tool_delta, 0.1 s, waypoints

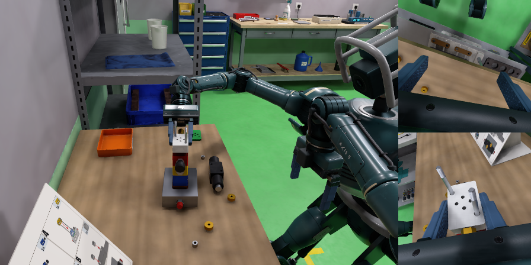R -41 452 777, 3 51 -86, -100 1 -3, 46. L 284 459 575, 0 100 0, 30 0 -95, 110. Base. Camera 646, 2 48 88, 100 -3 0

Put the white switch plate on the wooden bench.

R521500488500500500490 L500500500500500500500 B499500500
